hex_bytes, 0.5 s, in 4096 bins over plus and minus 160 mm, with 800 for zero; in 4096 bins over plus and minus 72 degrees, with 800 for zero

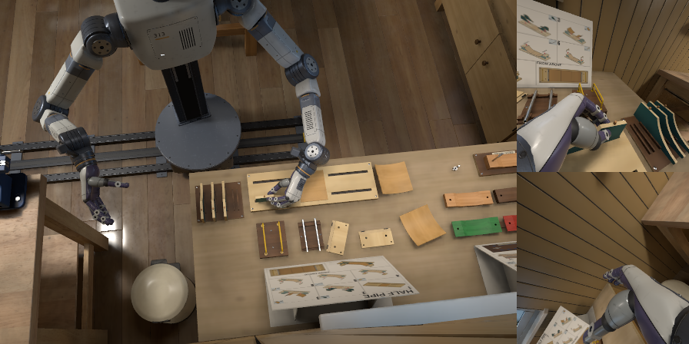R -393 1195 348, 90 9 -43, -43 34 -84, 96, tips 15 -12 123, 21 106 124, 4 106 125, -13 107 122, -28 104 102. L 59 1461 453, -78 62 -9, -5 7 100, 4, tips 13 -36 124, 21 -56 126, 4 -55 125, -12 -53 121, -28 -51 109. Base. Camera 1528, 1 94 35, 100 -1 0

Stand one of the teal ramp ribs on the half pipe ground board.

8008008008008008000008008008008008008008008008008008008008008008007B682182881684C80CFFF80C83681C80C7CD812800800800800800800800800800800800800
